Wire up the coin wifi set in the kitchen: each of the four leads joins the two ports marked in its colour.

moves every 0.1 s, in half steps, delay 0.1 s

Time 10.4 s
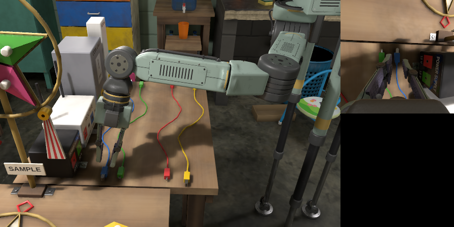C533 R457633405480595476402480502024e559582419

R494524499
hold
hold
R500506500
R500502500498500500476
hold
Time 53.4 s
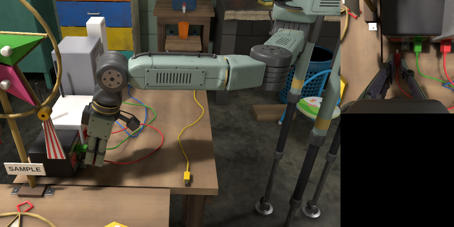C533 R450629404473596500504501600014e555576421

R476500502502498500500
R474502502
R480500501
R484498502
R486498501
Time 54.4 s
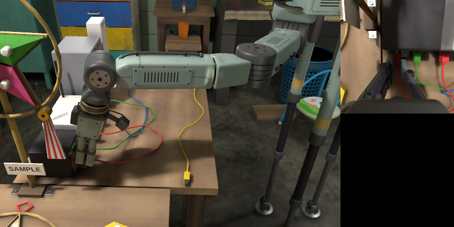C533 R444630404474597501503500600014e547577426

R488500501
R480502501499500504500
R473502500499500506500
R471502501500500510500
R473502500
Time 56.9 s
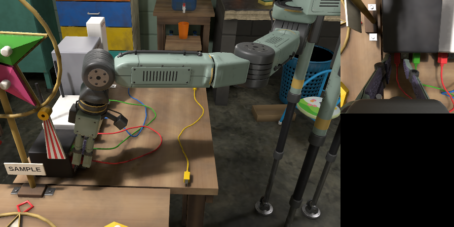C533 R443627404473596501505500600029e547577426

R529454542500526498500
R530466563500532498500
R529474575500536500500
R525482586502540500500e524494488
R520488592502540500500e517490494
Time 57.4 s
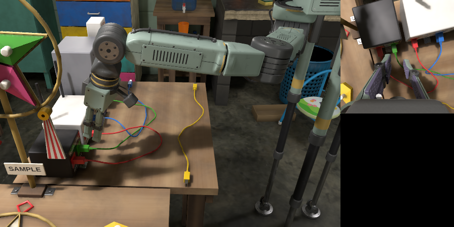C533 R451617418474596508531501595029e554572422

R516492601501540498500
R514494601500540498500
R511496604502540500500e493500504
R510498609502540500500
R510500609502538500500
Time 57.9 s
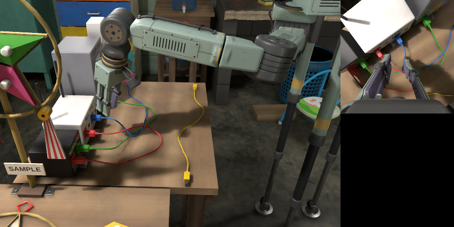C533 R455615444479596516563500578029e556571422

R507500612502540500500e474508512
R506502608500540500500e465500519
R506502610500540500500e462500522
R507506612500538498500e461508524
R506506610502538500500e457508527
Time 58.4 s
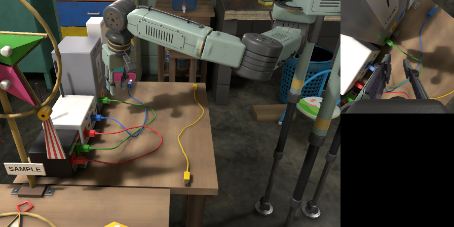C533 R457615473486596522586500551029e549571426

R505508606502538500500e454504532
R505510604502540500500e455506534
R505516604500540500500e450512539
R505522596500538500500e454516538
R505530589500534500500e454516540
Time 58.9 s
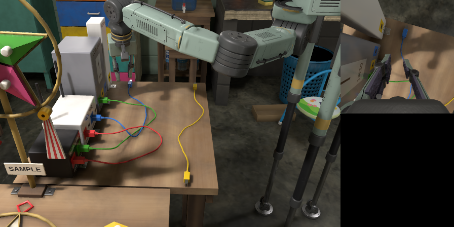C533 R458618500495597526598500518029e537573434

R504538583500530500500e458520539
R502546567500522500500e468526530
R501546555502516500500e475528525
R502530533502508500500e487516514
R500512510
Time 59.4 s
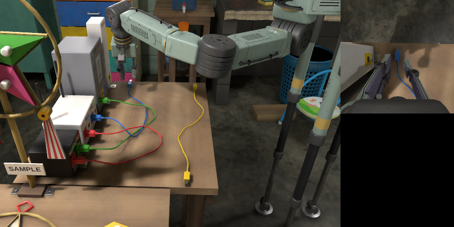C533 R459628519502596526600499496029e527579443

R500500500500500502500
hold
hold
R500530498
R500556498
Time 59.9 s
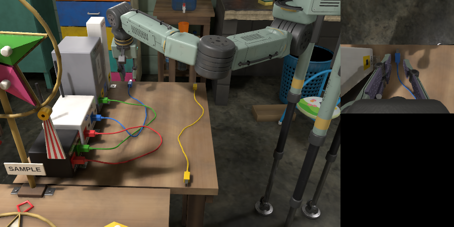C533 R459629519501596527600500496029e527579444

R500552500
R500522500500502500500
hold
hold
hold
R500500500500500500471
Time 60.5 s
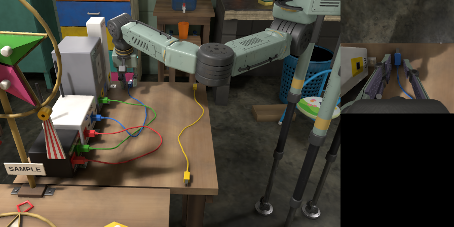C533 R459638519501596527600500495029e527585443

hold
hold
hold
hold
hold
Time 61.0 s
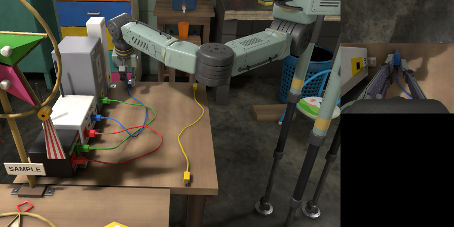C533 R459638519501596527600500495015e527585443

hold
hold
hold
hold
R500484500
R508468498e503474497
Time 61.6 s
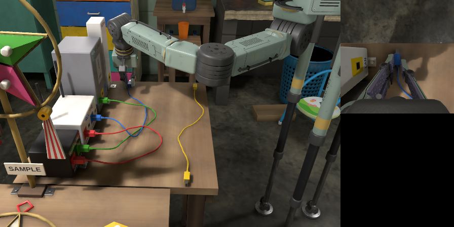C533 R459638519501596527600500495014e527585443

R541464492
R579476485500498500500
R601490482e563496437
R594504481500498500500e559498447
R563522489
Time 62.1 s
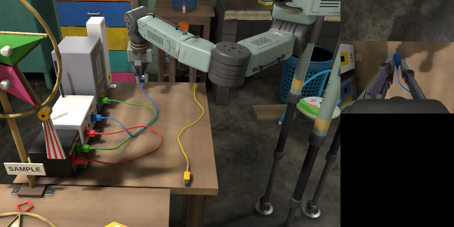C533 R475631516500596527600501496014e535581435

R524534496
R502530500
R500518500
R500506500
hold
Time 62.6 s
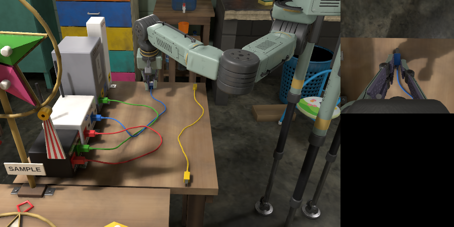C533 R481637515500596527600501497014e540584431

hold
R500500500500500500510
hold
hold
hold
hold
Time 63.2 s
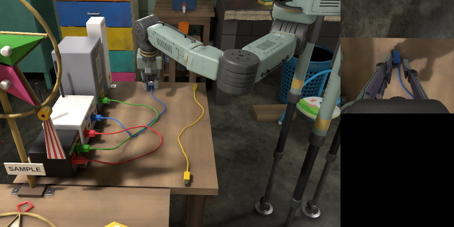C533 R480637515500596527600501497024e540584431

hold
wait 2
R500486500500500498500
R502466500499502496500
R521436501501504494500e500466502
R545420499500504490500e511454495
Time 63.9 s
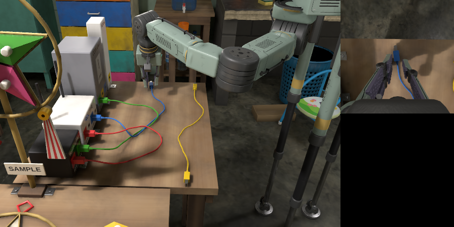C533 R481633515502596526600499496024e539582431

R567430498497504488500e518464489
R580456497499506486500e520478489
R588480497498506484500e525490484
R590498497498506484500e528496481
R590514497499506486500
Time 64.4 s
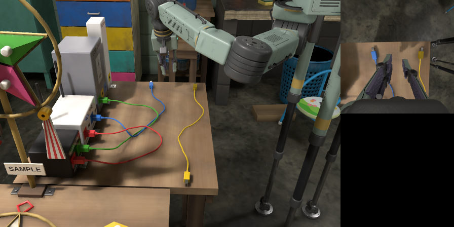C533 R500620514513596524599488492024e544575428

R584528498499504486500
R576540498497504488500
R559544498498502492500e521516487
R535530500
R515514501
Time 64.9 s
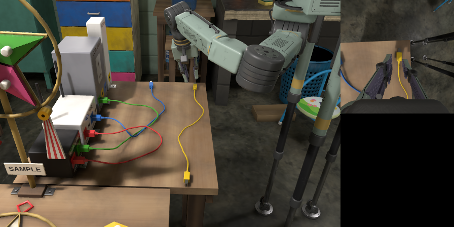C533 R519628514522595522597480489024e551578423

hold
R500500500
R500504500
R506530499
R510554498
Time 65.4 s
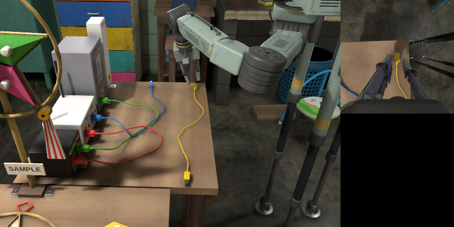C533 R519629514523595523597479489024e552579423

R510548498
R504524499
hold
hold
R502506500500502498476
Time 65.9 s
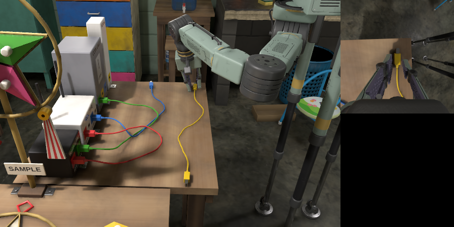C533 R521637514522595523597480489024e553584422

hold
hold
R502504500
hold
hold
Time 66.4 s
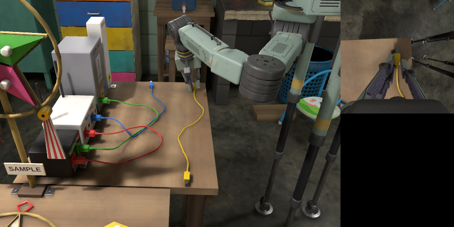C533 R521637514523595522597479488015e553584422

hold
hold
R502486500501494504500
R502468500500488510500e520474491
R492450494500480518500e534466486
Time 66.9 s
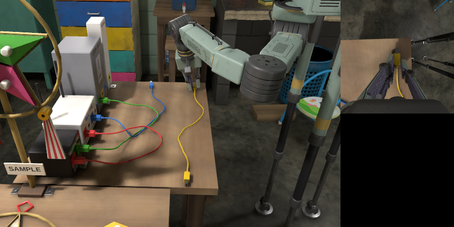C533 R521635513521595523598481490014e553584422

R479446491500474527500e541464484
R468452487500468533500e549462482
R463458484497464538500e546460487
R459466483493460539500e534460494
R453472483491460539500e523454501
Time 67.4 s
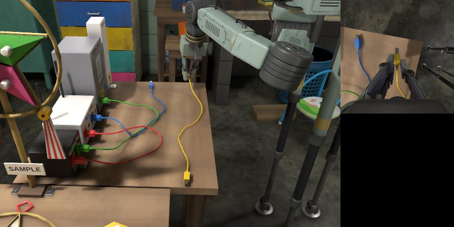C533 R514623510487597523598509517014e564574418

R446480482489460538500
R444486481485460539500
R442488481480458538500
R442490483477460534500
R438492484475458533500e414464554
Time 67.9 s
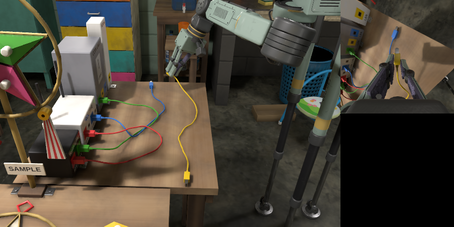C533 R500618506452587499577543547014e563560421

R437496485475458533500e402482563
R437498485473460531500e400476578
R434498483468460528500
R434500483467458525500
R434506483464458523500
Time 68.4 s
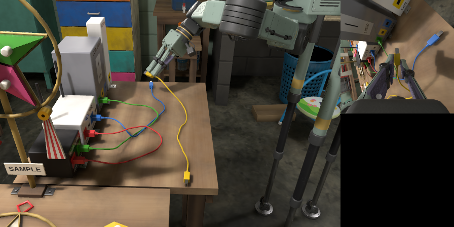C533 R483618502438567459542572554014e540552439

R434510483464458519500e412500614
R435514485461458518500e419512616
R439520486460458514500e428522618
R441530486462460511500e439516630
R443540485463464509500e450518632
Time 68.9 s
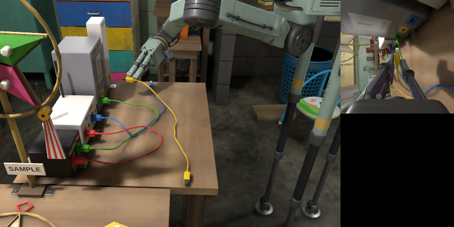C533 R467621498452537421511592537014e519553467

R447546486468468506500e459534619
R458550488476476502500e469548586
R467544490484484500500e477550559
R482528494491492498500e487532532
hold
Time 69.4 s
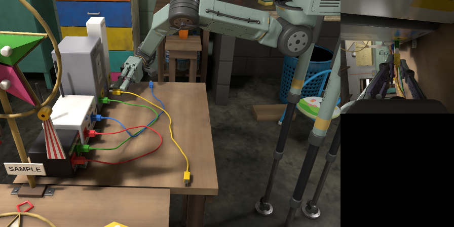C533 R455632495471515406500599516014e509563494

hold
R502502500
hold
hold
R500502498
hold
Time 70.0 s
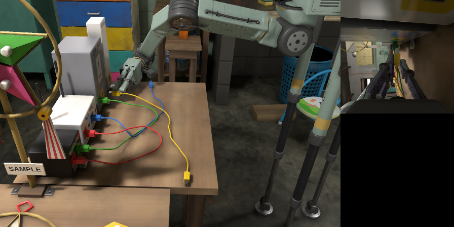C533 R455633495471515406501599516014e509564495

hold
hold
R490500500498498500500
R478500501494498499500
R476502502
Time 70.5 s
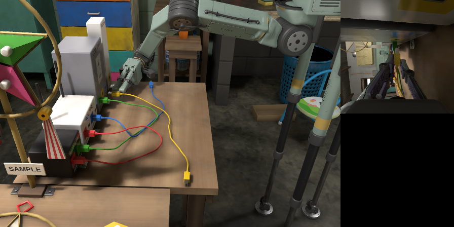C533 R454633494471515405501599515014e508564495

R480500501
R482500500
R484500500
R490502500
hold
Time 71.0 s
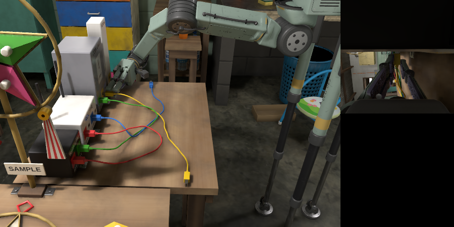C533 R449633495472513405501599513014e508567497

hold
R487500499500504500500
R477502499498504500500
R475502498498506500500
R475502498498508500500
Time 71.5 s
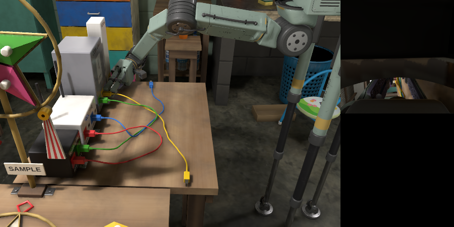C533 R446633495472512405501599512014e507568498

hold
R479502499
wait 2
R489502498502504501500
R498502499502502501500e500492502
R500502500
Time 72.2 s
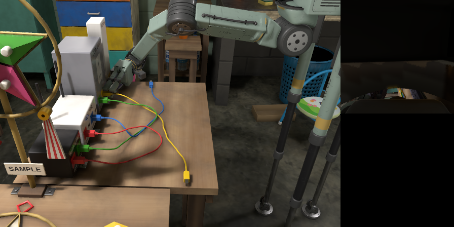C533 R446633495471511405502599510014e507569499

R498502500500500500500
hold
hold
R500502500
R502500500502500500510
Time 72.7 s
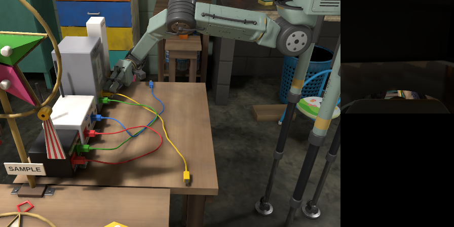C533 R446633495471510405501599510014e507569499

hold
hold
R502500500
hold
R500500500
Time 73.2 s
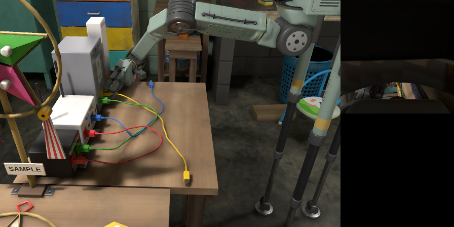C533 R446634495471511405502599511024e507568499

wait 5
R500498500
hold
hold
hold
R507496521
R514488540
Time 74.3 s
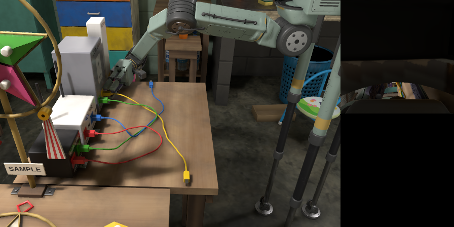C533 R446633495472511405502599511024e507568499

R523466542504504499500e509464510
R527446524512510497500e517432486
R530442515521518495500e527412460
R532454515529524493500
R532470515535530490500e538428419
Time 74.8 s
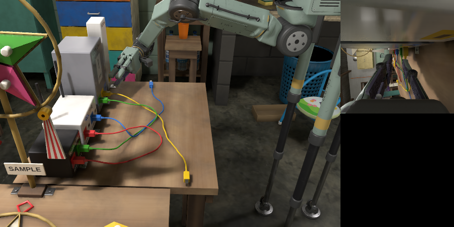C533 R452624502465519408505598519024e511556497

R534478514540534486500e540456387
R532484513541538484500e541490364
R530490511541538482500e545520353
R528494512540538478500e548536359
R528496512539538474500e551552370
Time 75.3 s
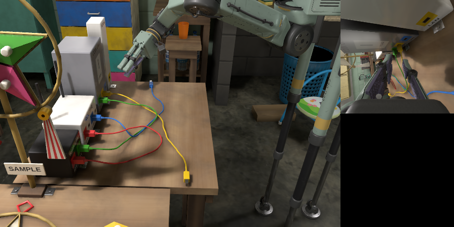C533 R461618506444553436527584546024e521548468

R525498510537538473500e555550388
R525502510537538473500
R524502513536538471500
R522504513533536467500
R522508513532538463500
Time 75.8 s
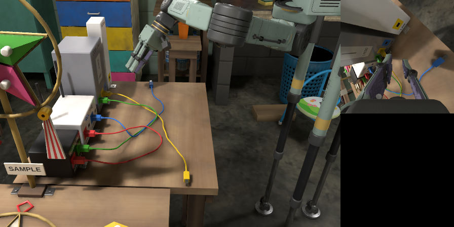C533 R468617510446581477562556554024e535559440

R520512514528538462500
R520514514525538461500
R518516514523536459500
R518522514523536457500
R516526515519536458500e475542514
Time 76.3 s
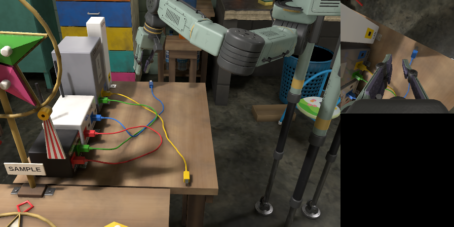C533 R473620513476596513591518538024e540572432

R516528515513532462500
R514528515510528467500
R511528512506520474500e475512523
R510522508504514481500e480502519
R505512505e492498508
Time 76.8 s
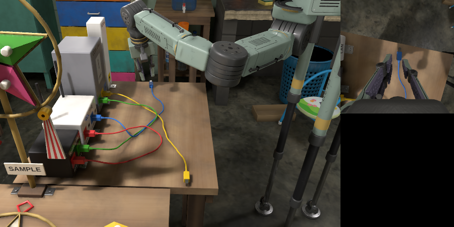C533 R477627517513595527598483512024e533581437

hold
R500500500500502500500
hold
R500500500500500500500
R502506500
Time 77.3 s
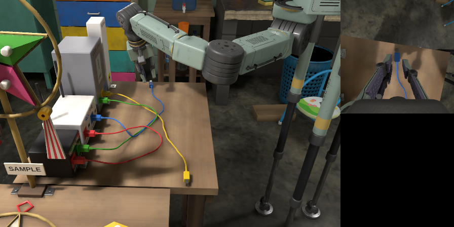C533 R478629518518595527597479508024e531581439

R506530501
R511554502500498500500
R509548502
R504524501
R502506500
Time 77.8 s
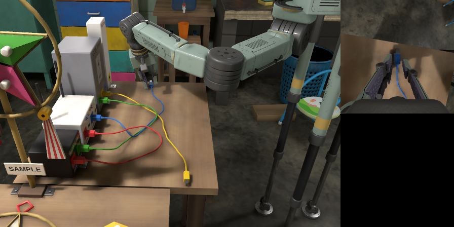C533 R480637518518595527597479509024e532585437

hold
hold
R500506500500500500476
hold
hold
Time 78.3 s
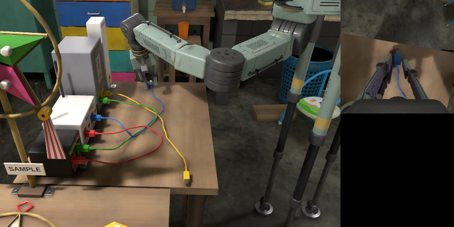C533 R479637518517595527598480509023e532586437

hold
hold
hold
hold
hold
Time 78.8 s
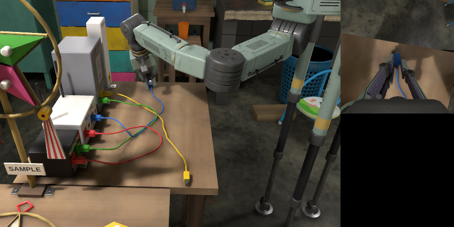C533 R479637518517595527598480509015e532586437

hold
hold
R504484499499496504500e507480494
R504468499497490511500
R499456496495484520500
R493456496492478527500
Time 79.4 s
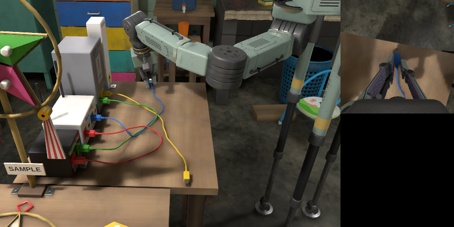C533 R480634518513596526598484513014e534583436

R490458492488472534500
R487462491485468539500
R485464489483466541500
R483468488479466540500e512432507
R481476488474464537500e497426523
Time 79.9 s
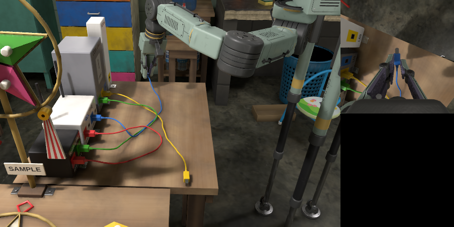C533 R477624516478596514592516537014e540571432

R479482489474464535500
R477486489472464536500e465462543
R476492487469462534500e449484554
R474500488467462533500e439486570
R473504490466462531500
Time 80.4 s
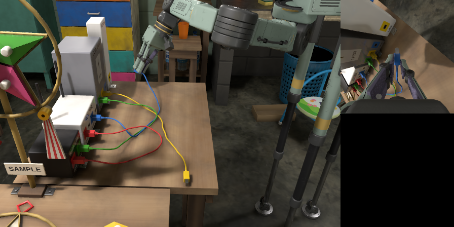C533 R472619512449583480565553554014e535558441

R473506490463462527500
R472510488461460526500e436486608
R472518488461460524500e438500616
R472524488460462520500e442520615
R472532488459462516500e448530616
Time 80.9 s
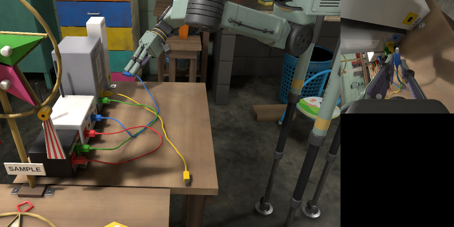C533 R464621510445555438529583548014e519555466

R472538488458460514500e457520636
R475536490462464513500e472512637
R477532491465470510500e481520626
R479530491475476506500e488528595
R484526492482482502500e491532566
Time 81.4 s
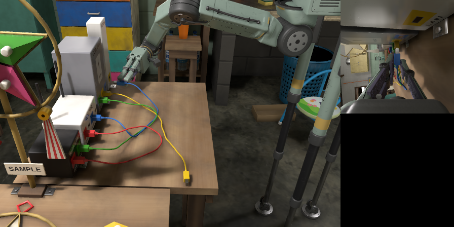C533 R457630507464521409505598521014e509560498

R492514494492492500500e495518532
R498506499
R500502500500500500500
hold
hold
